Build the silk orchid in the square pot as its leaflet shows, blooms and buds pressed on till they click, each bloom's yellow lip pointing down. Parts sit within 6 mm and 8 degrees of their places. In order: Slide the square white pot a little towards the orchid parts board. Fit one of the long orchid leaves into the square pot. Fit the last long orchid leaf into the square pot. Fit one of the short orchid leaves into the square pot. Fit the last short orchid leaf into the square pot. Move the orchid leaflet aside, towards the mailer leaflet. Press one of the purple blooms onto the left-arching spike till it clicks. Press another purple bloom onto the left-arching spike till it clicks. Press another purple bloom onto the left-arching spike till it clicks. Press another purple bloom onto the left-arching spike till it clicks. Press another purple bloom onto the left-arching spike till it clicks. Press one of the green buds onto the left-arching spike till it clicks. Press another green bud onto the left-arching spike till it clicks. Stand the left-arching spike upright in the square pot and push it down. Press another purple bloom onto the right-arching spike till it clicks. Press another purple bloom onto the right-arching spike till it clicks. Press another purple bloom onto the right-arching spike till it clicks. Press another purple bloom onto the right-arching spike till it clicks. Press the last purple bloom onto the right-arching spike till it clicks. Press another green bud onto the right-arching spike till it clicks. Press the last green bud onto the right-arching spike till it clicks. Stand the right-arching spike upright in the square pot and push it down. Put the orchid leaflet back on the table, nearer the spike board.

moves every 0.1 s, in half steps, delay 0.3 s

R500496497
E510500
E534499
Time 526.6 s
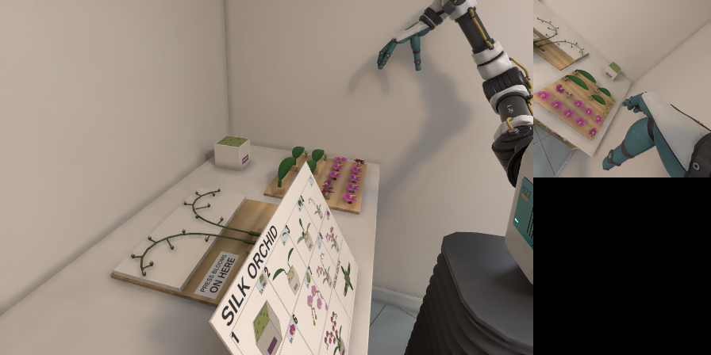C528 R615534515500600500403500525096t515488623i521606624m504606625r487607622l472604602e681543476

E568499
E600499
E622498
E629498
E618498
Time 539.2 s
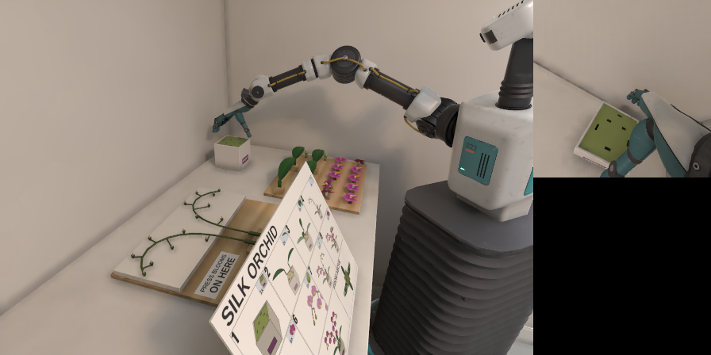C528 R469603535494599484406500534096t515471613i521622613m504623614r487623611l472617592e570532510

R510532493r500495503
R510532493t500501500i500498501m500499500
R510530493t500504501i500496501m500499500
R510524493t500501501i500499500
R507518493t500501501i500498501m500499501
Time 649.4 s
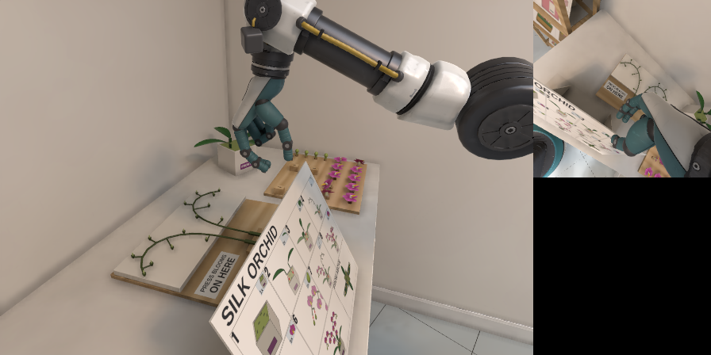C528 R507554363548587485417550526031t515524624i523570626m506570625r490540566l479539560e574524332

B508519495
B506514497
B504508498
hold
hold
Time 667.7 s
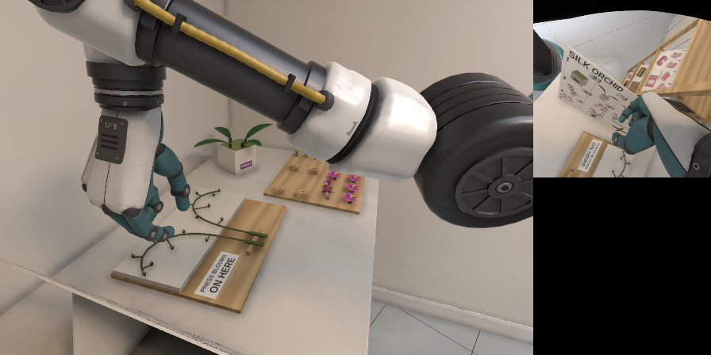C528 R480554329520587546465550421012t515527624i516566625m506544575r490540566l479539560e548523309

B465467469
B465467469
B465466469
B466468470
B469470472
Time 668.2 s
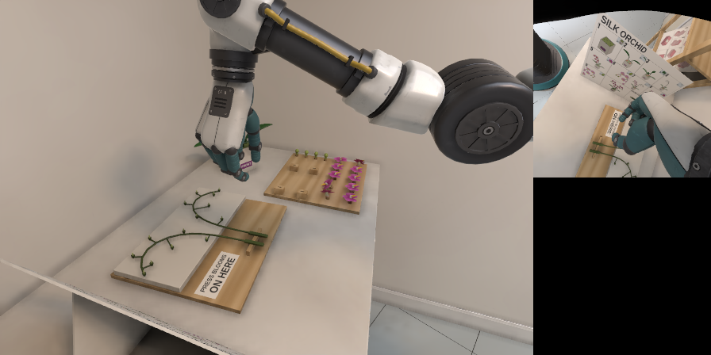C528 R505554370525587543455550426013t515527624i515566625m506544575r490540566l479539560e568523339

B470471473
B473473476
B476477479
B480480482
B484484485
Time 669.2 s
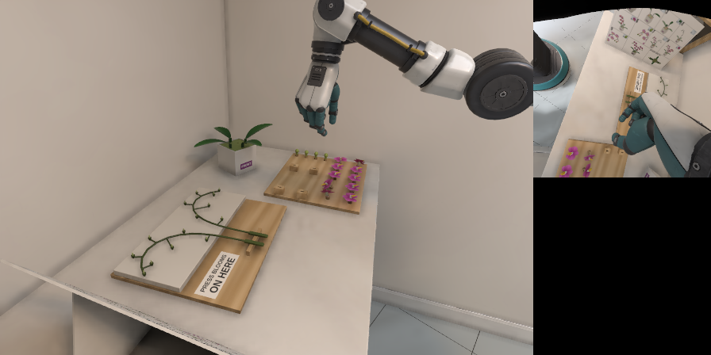C528 R540554415531587539445550433013t515527624i515566625m506544575r490540566l479539560e600523377

hold
hold
hold
hold
hold
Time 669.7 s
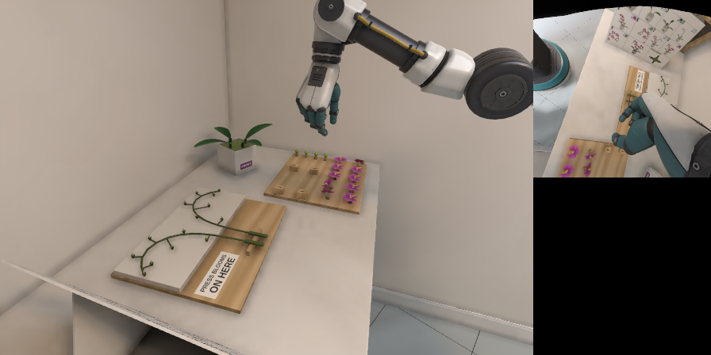C528 R539554415531587539445550433013t515527624i515566625m506544575r490540566l479539560e601523378

hold
R504520508501508503500
R508544520503518507500
R512572535503528509500
R515584542505534511500
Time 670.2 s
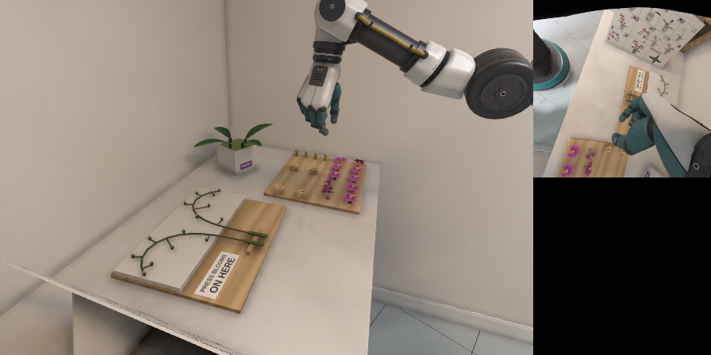C528 R540555415531587538444549433013t515527624i515566625m506544575r490540566l479539560e601524378

R519590547505536513500
R522588546506536516500
R524584546506536516500
R528582548506536516500
R531576547505536518500
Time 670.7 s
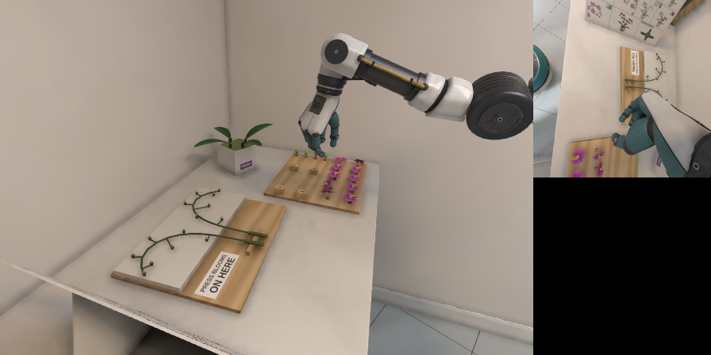C528 R543576425533589533424545453013t515527624i515566625m506544575r490540566l479539560e611537385

R534574550504536519500
R538568548504534519500
R541564547503534521500
R543558547501534523500
R546552546501532523500
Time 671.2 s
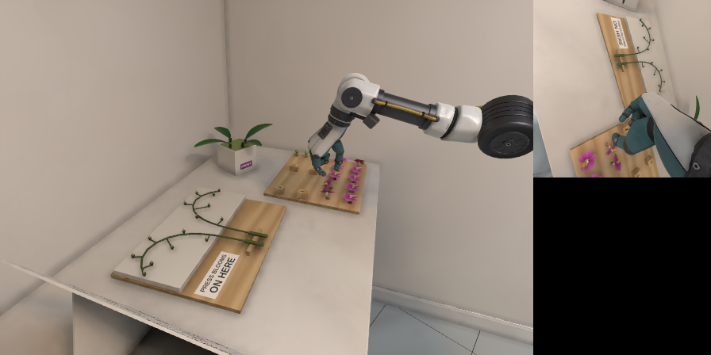C528 R551598439528592526407533484013t515527624i515566625m506544575r490540566l479539560e626548392

R547546544500530524500
R549544541499530526500
R550538537496528527500
R551532532495526528500
R551524528491526530500
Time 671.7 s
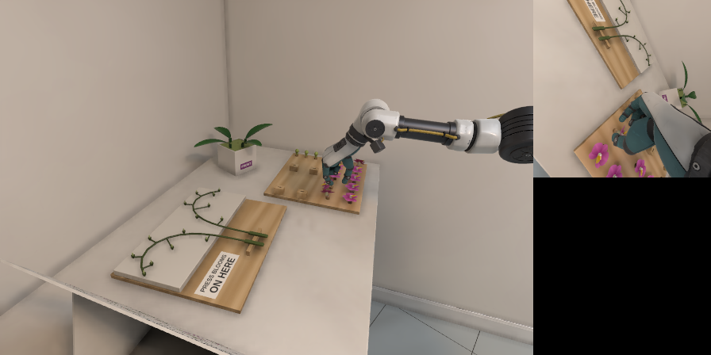C528 R560610449517597520402516508013t515527624i515566625m506544575r490540566l479539560e646553400

R551518521489524531500
R545510512486518527500
R539506503487514523500
R528502498489510517500
R521500495491508513500
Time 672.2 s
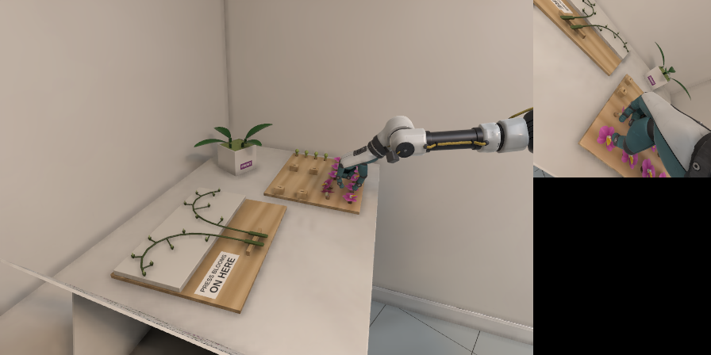C528 R572617456495599509405492529013t515527624i515566625m506544575r490540566l479539560e666550408

R509498497
hold
hold
hold
hold
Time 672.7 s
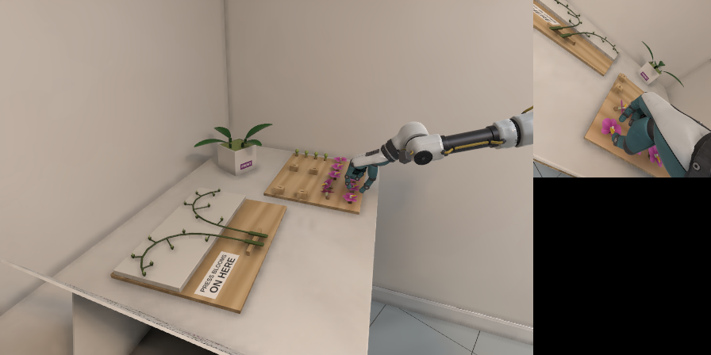C528 R575617455487599505407486534013t515527624i515566625m506544575r490540566l479539560e673547411

hold
hold
R499496497
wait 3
R499508497
R499518497
R499526497
R497522498
R497518498
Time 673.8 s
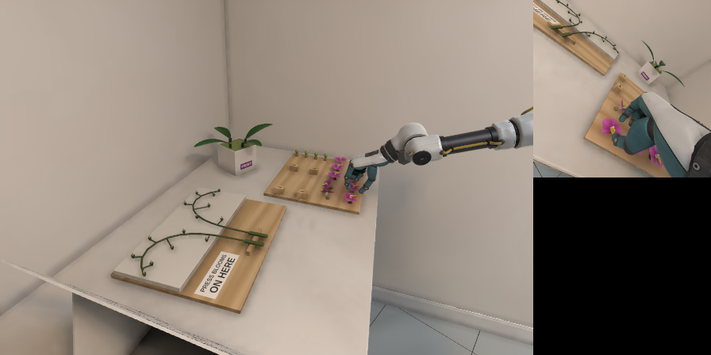C528 R575620455487599505407487534013t515527624i515566625m506544575r490540566l479539560e672549410

R498512496
hold
hold
R501496498
hold
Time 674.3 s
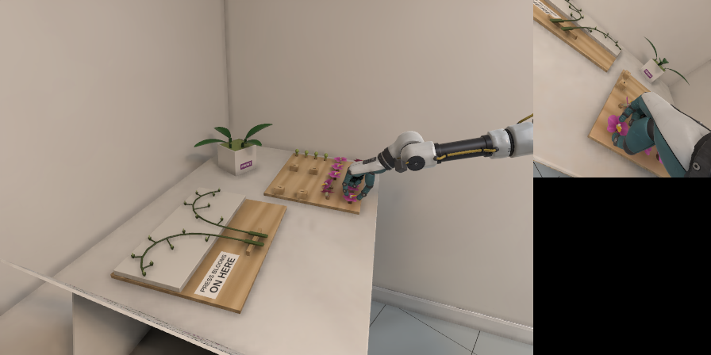C528 R574624455487599505407487534013t515527624i515566625m506544575r490540566l479539560e669553407

hold
hold
Rt500505500i500497500
hold
Ri500496500
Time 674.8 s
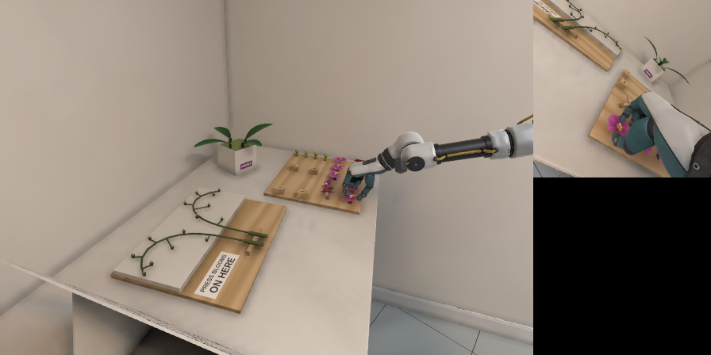C528 R575624455487599505407487534013t515527624i515566625m506544575r490540566l479539560e669553407

Rt500504500i501496500
hold
Rt500504500i500498500
Rt500502499i500497499m500500499r500500499l500500499
Rt500503499i500496499m500500497r500500497l500500498
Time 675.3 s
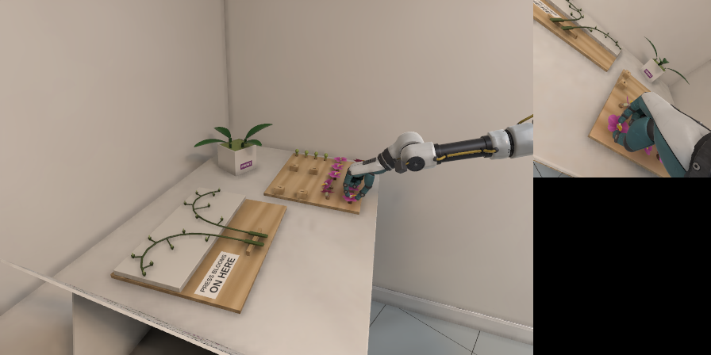C528 R574624455487599505407486534005t515533624i516562625m506544574r490540566l479539560e669553407

Rt500504499i501494499l501500497
Rm500500497r500500497
Rm500500497r500500497l500501498
hold
hold
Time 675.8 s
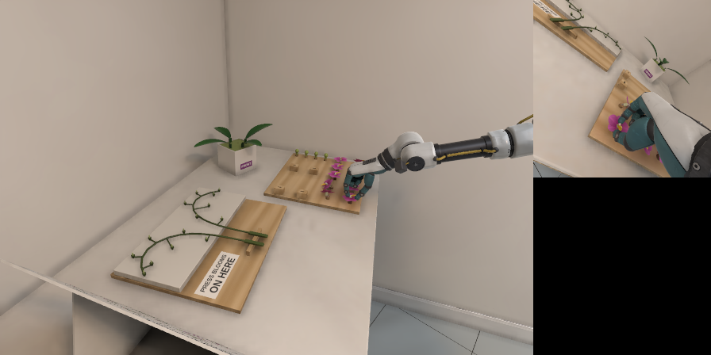C528 R574624455487599505407486534004t515533624i516562626m506544571r490540563l479539557e669553407

R501488498
R503476499500502500500
R503458507502506501500
R506446516502514501500
R509448533501524503500
R514458543501532503500
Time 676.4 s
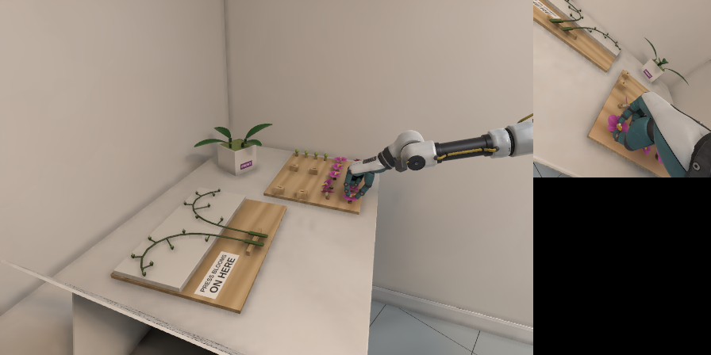C528 R575622456487599505407486535004t515533624i516561626m506544569r490540561l478540556e671550409

R516468552499538504500
R515474556502540504500
R514482558502540504500
R513486555502540504500
R512490550501536506500
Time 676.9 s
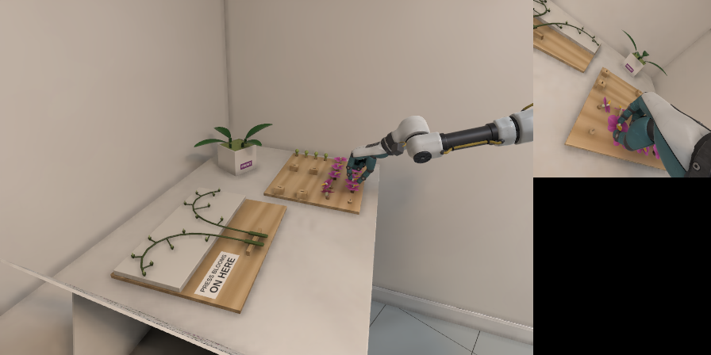C528 R577612466487599508418484556004t515533624i516561626m506544569r490540561l478540556e673545413

R512494542501530503500
R510498531501524503500
R507500522502518501500
R505502511
hold
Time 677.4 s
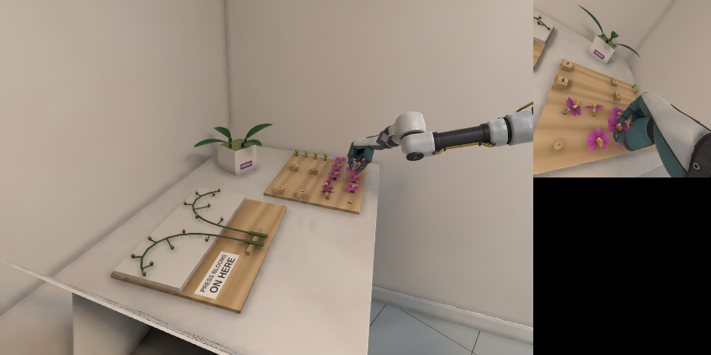C528 R580610479487598513439482577004t515533624i516561626m506544569r490540561l478540556e668548411

hold
hold
B502499503
B506497511
Rt501504499i500496499m500500499r500501499l501500499 B513494524
B520491536
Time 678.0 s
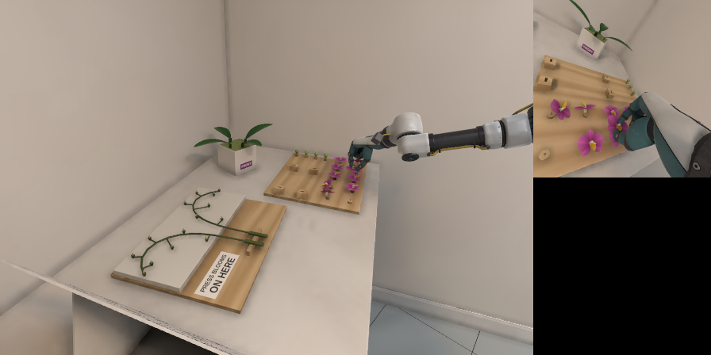C528 R581611482487598514444481580004t515533624i516561626m506544569r490540561l478540556e666549410

B527489548
B532487558
B536485566
B540484573
B543483577
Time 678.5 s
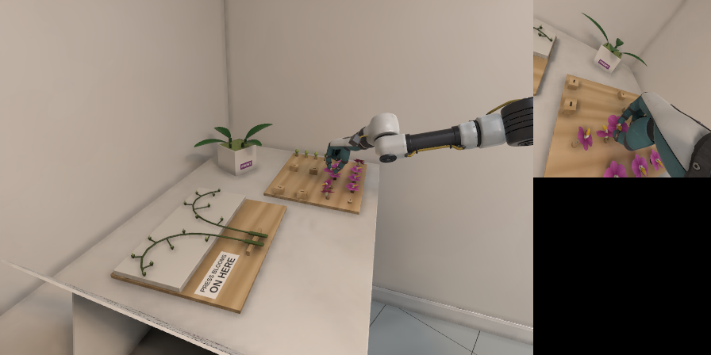C528 R550611473485598512434481573004t516533624i515561626m506544569r490541561l479540555e637549411

B544483579
B544483579
B542484576
B539485571
B536486565
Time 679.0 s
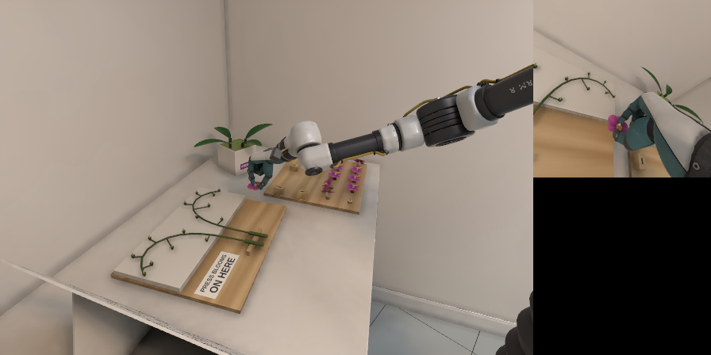C528 R485611439483598508417481552004t516533624i515561626m506544569r490541561l479540555e586549404

B531487555
B524489544
B518492533
B511495521
hold
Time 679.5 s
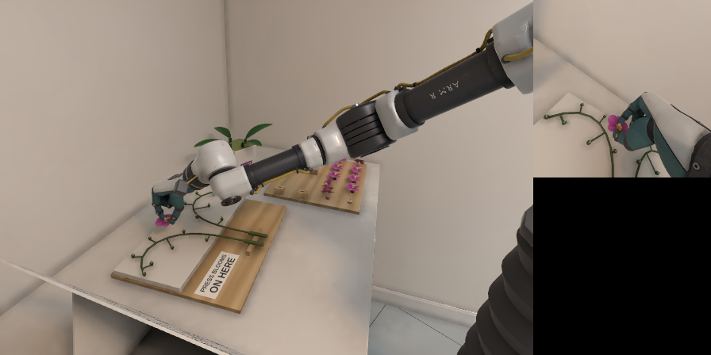C528 R437611396481598504407481531004t516533624i515561626m506544569r490541561l479540555e547549388

hold
hold
hold
hold
hold
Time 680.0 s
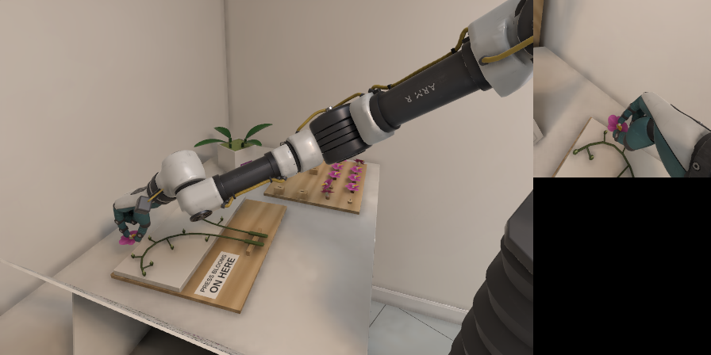C528 R429611386481598503405481526004t516533624i515561626m506544569r490541561l479540555e541549384

hold
hold
hold
hold
hold
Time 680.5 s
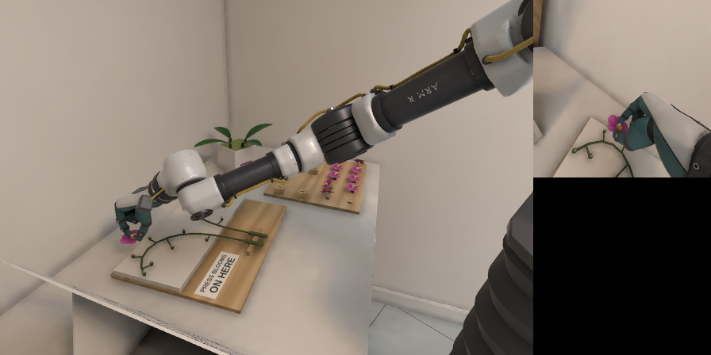C528 R429611386481598503405481526004t516533624i515561626m506544569r490541561l479540555e541549384

R498510494502500506500
R495524489505498509500
R497532488504498507500
R500524492
R503516495501500504500
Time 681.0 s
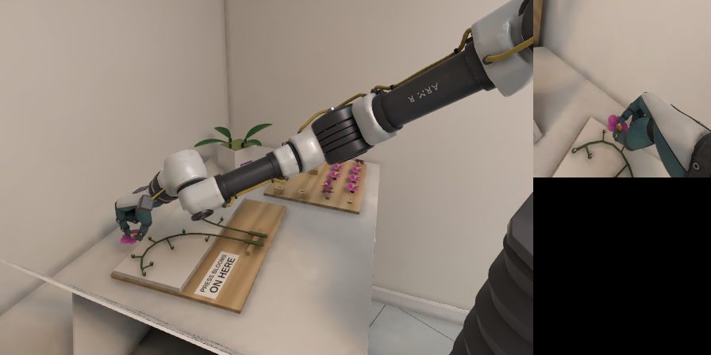C528 R429612385479598504406479526004t516533624i515561626m506544569r490541561l479540555e541551381

R503510497
R502506499
R502508499
R503510497
R504512499
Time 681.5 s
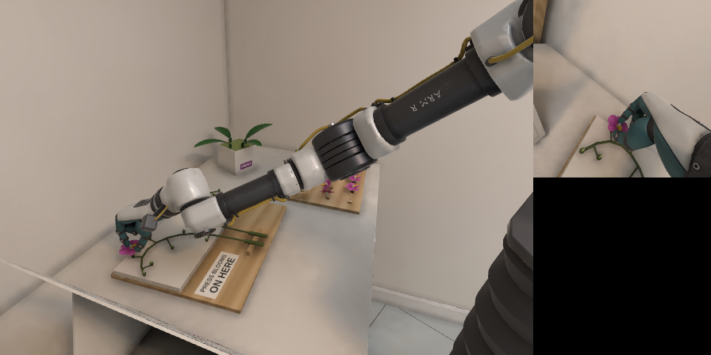C528 R428618384476597505406475525004t516533624i515561626m506544569r490541561l479540555e540555376

R504510499
hold
hold
hold
R504510499
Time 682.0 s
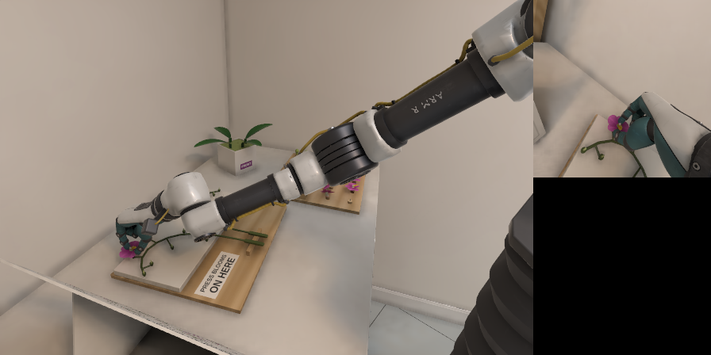C528 R428620384475597505407474525004t516534624i515562626m506544569r490541561l479540555e540555374

R504514499
R504516501
R506512500
R504500499
R504492499t499502499i501494498
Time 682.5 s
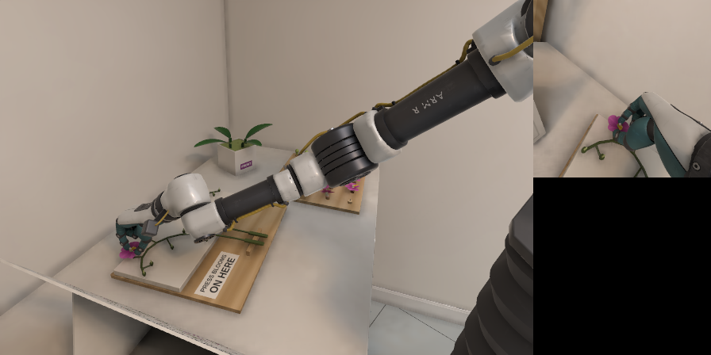C528 R428620384475597505407474525004t516534624i515562626m506544569r490541560l479540555e539556373

R504492499
hold
hold
hold
hold
